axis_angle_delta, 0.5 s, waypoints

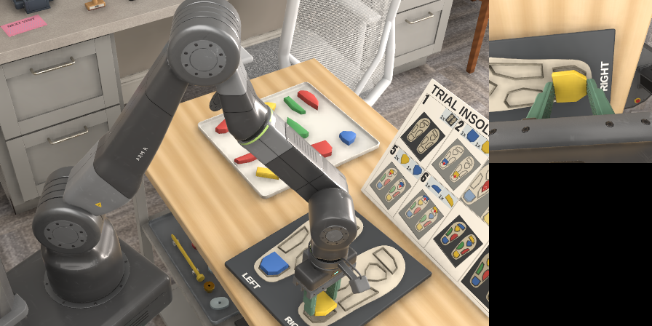R 306 -386 56, 0 0 -100, -98 19 0, 45. Base. Camera -363 -772 1102, 56 48 -68, 66 -75 1

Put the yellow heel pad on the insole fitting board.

position: 0.1 0.2 -0.5; gripper: 3.5
base: 0.0 0.0 0.0
